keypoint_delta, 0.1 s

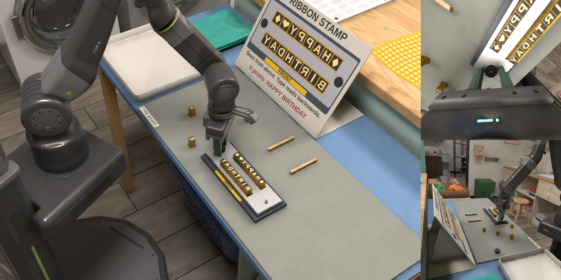R 18 1021 952, -1 100 0, -33 0 -94, 35. Base. Camera 1072, -1 72 69, 100 1 0

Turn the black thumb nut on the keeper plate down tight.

R499500500490499467513500533 B500500500
